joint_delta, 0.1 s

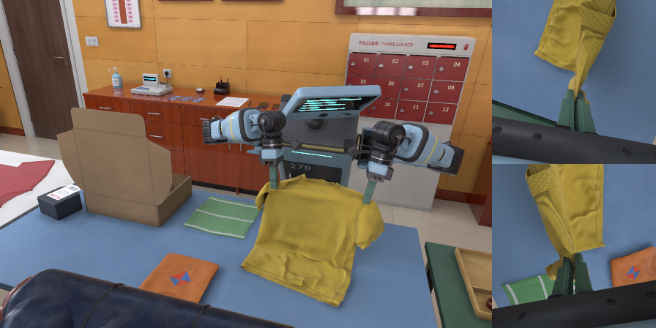R joints 143 22 -77 87 96 -97 -24, 572 -66 1003, 23 15 -96, 97 0 24, 5. L joints 143 45 -78 94 99 -98 -39, 571 226 1003, 24 -15 -96, -97 0 -25, 3. Torso joints 257. Base. Camera 1572 163 1536, -87 -28 -41, -32 95 1

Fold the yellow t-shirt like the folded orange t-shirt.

R481505500526527482532502 L484510498529525482525497 B500500500
